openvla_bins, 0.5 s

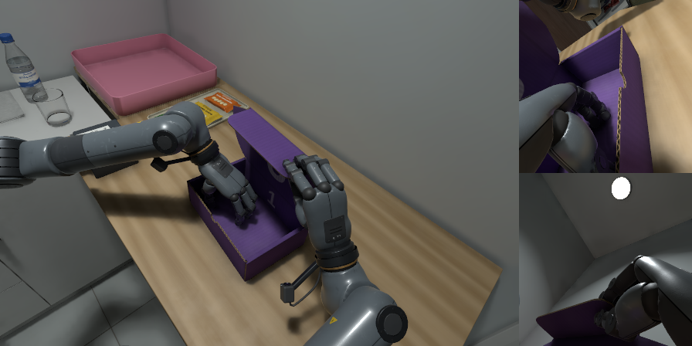R 55 -7 480, -35 -70 62, 0 -66 -75, 0, tips 17 40 123, 24 54 125, 6 53 124, -13 52 122. L -78 86 663, -7 71 70, -89 -36 28, 61, tips 16 -9 123, 27 -86 125, 6 -86 124, -16 -86 121. Base. Camera 551, 8 -71 -70

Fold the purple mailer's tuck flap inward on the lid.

130 137 140 171 172 88 0 128 128 128 128 129 128 128 128 128 129 127 127 128 128 128 128 128 128 164 128 128 128 128 128 128 128 128 128 128 128 128 128 128 128
